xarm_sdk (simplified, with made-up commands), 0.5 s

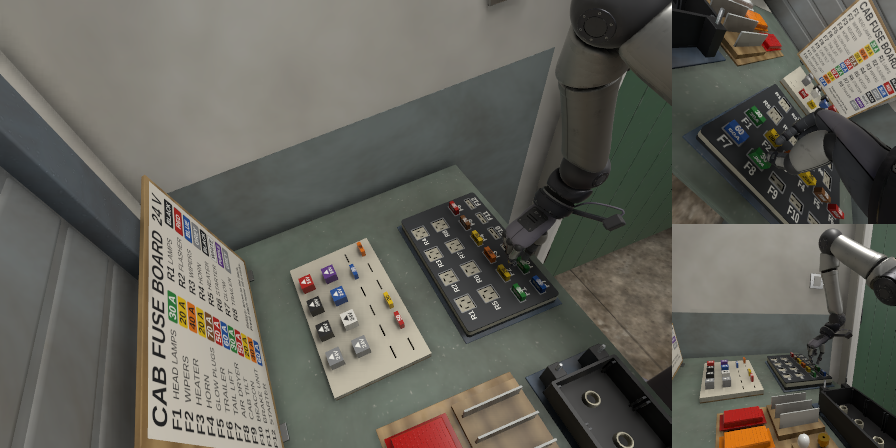R 210 -360 72, 2 2 -100, 100 6 2, 6, tips 13 27 104, 13 52 105, 6 38 53, -9 36 47. Base. Camera 563 -60 737, -7 -64 -77, -93 33 -19
arm.set_servo_cartesian([210.3, -360.2, 72.3, 178.8, -1.3, 93.4])
arm.set_gripper_position(59)
arm.move_thumb(12.6, 26.8, 104.4)
arm.move_index(13.2, 52.4, 105.0)
arm.move_middle(5.7, 37.5, 52.7)
arm.move_ring(-9.1, 36.0, 46.6)
base.move(0.0, 0.0, 0.0)

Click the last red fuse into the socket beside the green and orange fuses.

arm.set_servo_cartesian([337.7, -360.3, 78.3, 179.3, -0.9, 92.8])
arm.set_gripper_position(85)
arm.move_thumb(12.6, 23.7, 104.4)
arm.move_index(12.2, 54.4, 105.0)
arm.move_middle(5.8, 35.5, 60.1)
arm.move_ring(-8.8, 33.8, 54.7)
base.move(-0.2, 0.2, 0.0)
